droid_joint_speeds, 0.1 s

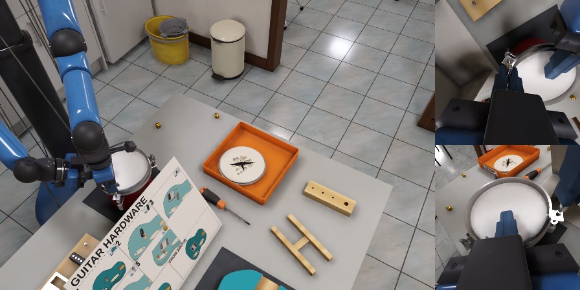R joints -13 18 62 66 -59 -86, 582 79 154, 26 86 -43, 96 -29 0, 0. L joints -15 48 41 0 -88 -91, 671 61 190, 1 0 -100, -96 28 -1, 8. Torso joints 830. Base. Camera 1343 8 1100, -53 33 -78, 57 82 -3

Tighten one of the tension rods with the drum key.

[0.00, 0.00, 0.00, 0.00, 0.00, 0.00, 1.00, -0.01, 0.02, -0.05, -0.02, 0.04, 2.03, 1.00, 0.000, 0.000, 0.000, 0.00]
